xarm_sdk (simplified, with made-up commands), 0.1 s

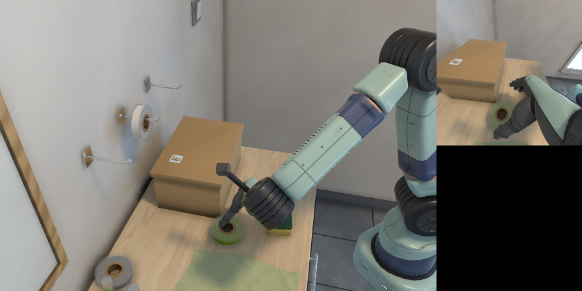R 406 -236 964, 29 -44 -85, -84 -54 -1, 96, tips 15 -12 123, 21 106 124, 4 107 125, -13 107 122, -27 102 103. Camera 763 318 1658, -39 -69 -61, -86 50 -1
arm.set_servo_cartesian([406.4, -236.3, 964.4, -179.4, -31.4, -57.7])
arm.set_gripper_position(850)
arm.move_thumb(14.8, -11.9, 122.7)
arm.move_index(21.2, 106.2, 124.0)
arm.move_middle(3.8, 106.6, 125.2)
arm.move_ring(-12.6, 106.8, 122.0)
arm.move_little(-27.3, 102.2, 103.4)

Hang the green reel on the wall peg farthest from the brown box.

arm.set_servo_cartesian([406.8, -232.1, 935.6, -182.6, -23.8, -54.0])
arm.move_thumb(14.6, -12.0, 122.6)
arm.move_index(21.1, 105.7, 124.0)
arm.move_middle(3.9, 107.1, 125.1)
arm.move_ring(-12.5, 106.8, 122.1)
arm.move_little(-28.1, 104.0, 102.5)
